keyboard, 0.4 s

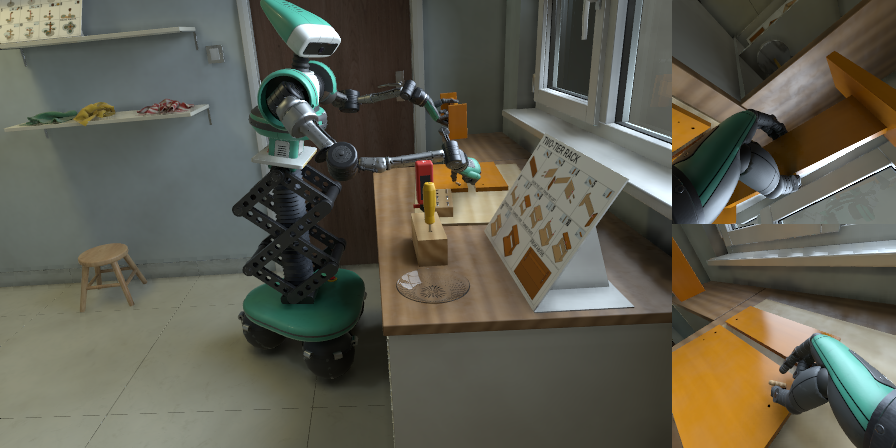R 380 499 1642, -18 71 68, 97 0 25, 11, tips 15 29 124, 15 65 126, 7 43 73, -10 40 66, -21 39 59. L 469 347 2110, 100 -1 -1, -1 -100 -1, 54, tips 14 -12 124, 24 -81 126, 7 -81 125, -10 -43 56, -22 -42 51. Base. Camera 1291, -3 36 93, 100 9 0

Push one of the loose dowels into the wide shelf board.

R> a1 f4 w1 x1 middle 0 0 1 L> x15
